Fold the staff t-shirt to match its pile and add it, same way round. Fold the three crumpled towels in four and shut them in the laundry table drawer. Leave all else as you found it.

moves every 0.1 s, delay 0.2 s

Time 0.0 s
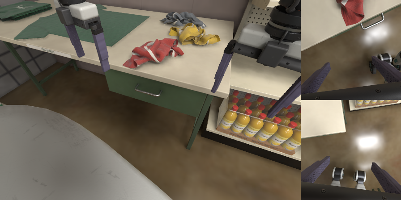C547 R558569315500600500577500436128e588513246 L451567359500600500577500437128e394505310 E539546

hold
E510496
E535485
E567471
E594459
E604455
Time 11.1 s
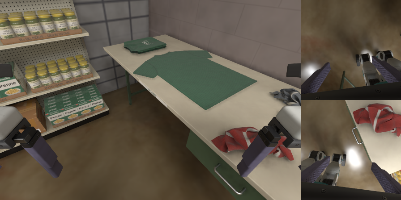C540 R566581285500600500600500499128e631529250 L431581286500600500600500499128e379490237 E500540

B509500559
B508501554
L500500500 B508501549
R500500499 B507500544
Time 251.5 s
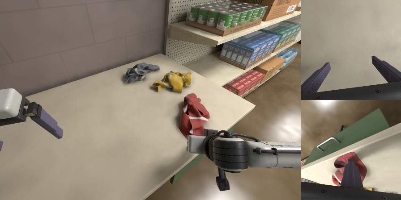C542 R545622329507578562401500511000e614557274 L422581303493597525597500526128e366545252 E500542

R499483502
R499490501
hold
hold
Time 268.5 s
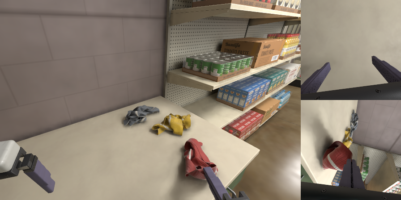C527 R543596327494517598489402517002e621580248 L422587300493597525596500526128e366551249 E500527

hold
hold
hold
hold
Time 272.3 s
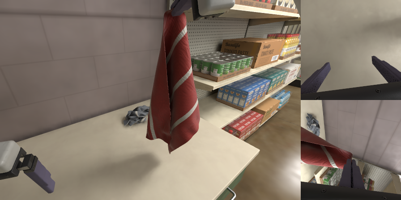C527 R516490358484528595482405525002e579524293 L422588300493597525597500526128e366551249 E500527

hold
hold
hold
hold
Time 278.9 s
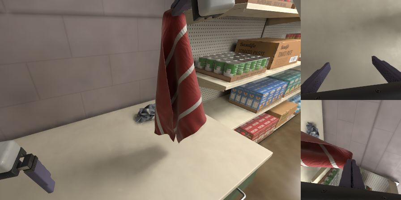C527 R516490358484528595482405525002e579524293 L422588300493597525596500526128e366551249 E500527

R500499498 B459497573
R500499499 B459497574
B459497572
B461498568
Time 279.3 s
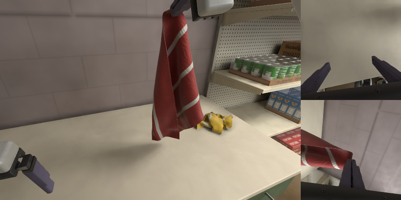C527 R515490358484528595482405525002e577524293 L422587300493597525596500526128e365551242 E500527

B465498561
B471498552
B477499542
R502501502 L501500501 B483500531
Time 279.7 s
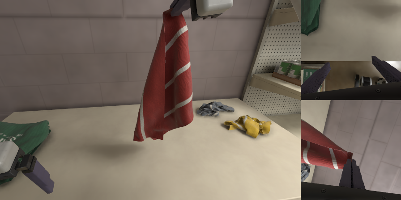C527 R515490358484528595482405525002e579524294 L422587300493597525597500526128e366551249 E500527

B490500518
R502501501 L501500501
R503501501 L502501502
hold
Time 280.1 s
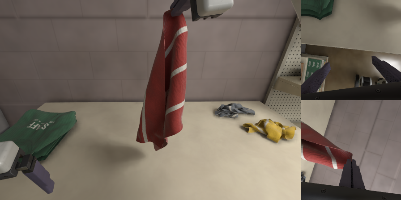C527 R515490358484528595482405525002e579524294 L422587300493597525597500526128e366551249 E500527

hold
hold
hold
hold
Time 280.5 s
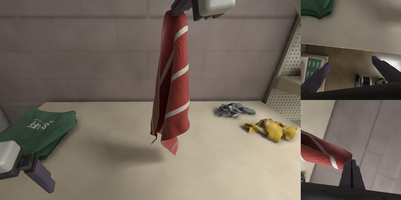C527 R516490358484528595482405525002e580525293 L422588300493597525596500526128e366551249 E500527

hold
hold
hold
hold
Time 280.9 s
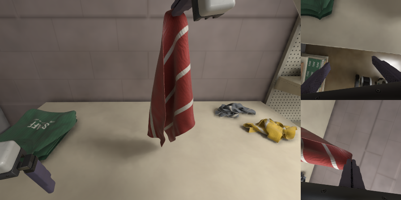C527 R516490358484528595482405525002e580524293 L422588300493597525596500526128e366551249 E500527

hold
hold
hold
hold
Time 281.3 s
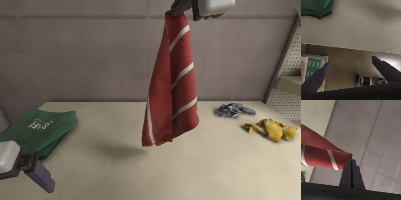C527 R516490358484528595482405525002e580524293 L422588300493597525596500526128e366551249 E500527

hold
hold
hold
hold
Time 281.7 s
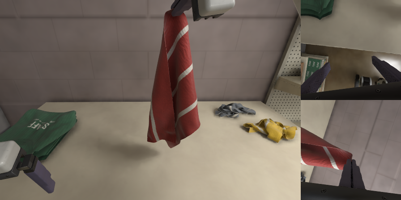C527 R516490358484528595482405525002e580524293 L422588300493597525596500526128e366551249 E500527

hold
hold
hold
hold
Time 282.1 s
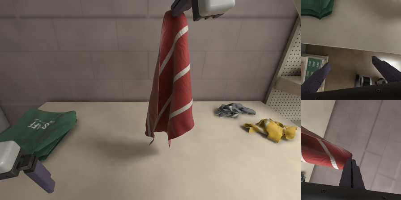C527 R516490358484528595482405525002e580524293 L422588300493597525596500526128e366551249 E500527

hold
hold
hold
hold
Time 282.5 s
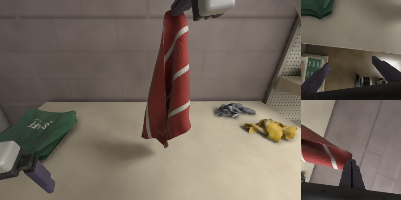C527 R516490358484528595482405525002e580524293 L422588300493597525596500526128e366551249 E500527

hold
hold
hold
hold
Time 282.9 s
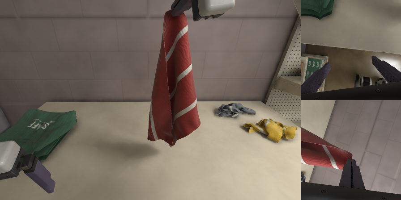C527 R516490358484528595482405525002e580524293 L422588300493597525596500526128e366551249 E500527

hold
hold
hold
hold
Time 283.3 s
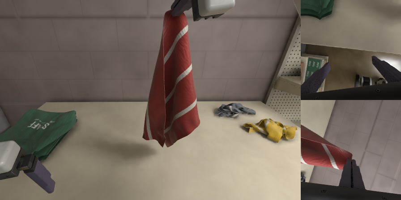C527 R516490358484528595482405525002e580524293 L422588300493597525596500526128e366551249 E500527

hold
hold
hold
hold
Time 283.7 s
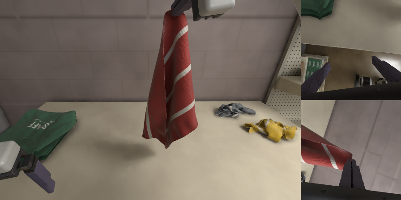C527 R516490358484528595482405525002e580524293 L422588300493597525596500526128e366551249 E500527

hold
hold
hold
hold
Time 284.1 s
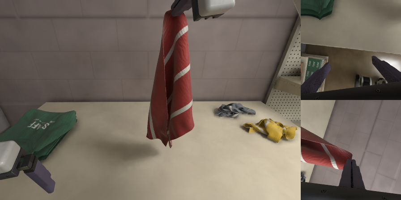C527 R516490358484528595482405525002e580524293 L422588300493597525596500526128e366551249 E500527

hold
hold
hold
hold
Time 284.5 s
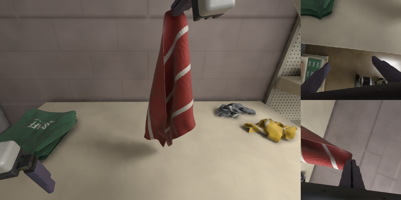C527 R516490358484528595482405525002e580524293 L422588300493597525596500526128e366551249 E500527

hold
hold
hold
hold
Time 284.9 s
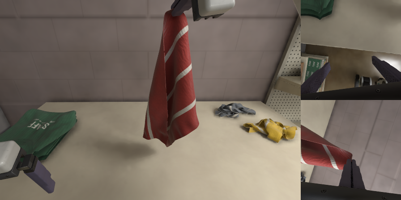C527 R516490358484528595482405525002e580524293 L422588300493597525596500526128e366551249 E500527

hold
hold
hold
hold
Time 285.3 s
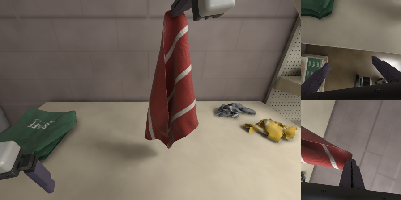C527 R516490358484528595482405525002e580524293 L422588300493597525596500526128e366551249 E500527

hold
hold
hold
hold
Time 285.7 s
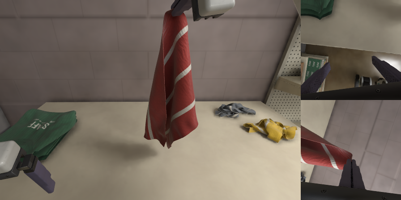C527 R516490358484528595482405525002e580524293 L422588300493597525596500526128e366551249 E500527

hold
hold
hold
hold
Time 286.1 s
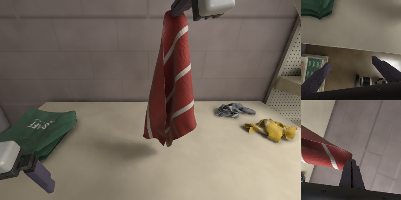C527 R516490358484528595482405525002e580524293 L422588300493597525596500526128e366551249 E500527

hold
hold
hold
hold
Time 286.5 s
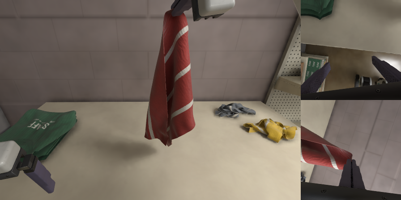C527 R516490358484528595482405525002e580524293 L422588300493597525596500526128e366551249 E500527

hold
hold
hold
hold
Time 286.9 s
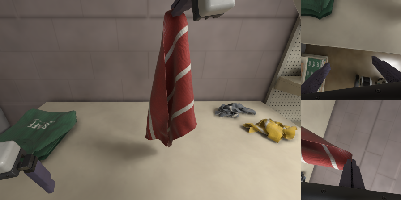C527 R516490358484528595482405525002e580524293 L422588300493597525596500526128e366551249 E500527

hold
hold
hold
hold
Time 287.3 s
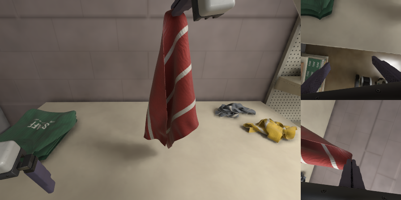C527 R516490358484528595482405525002e580524293 L422588300493597525596500526128e366551249 E500527

hold
hold
hold
hold
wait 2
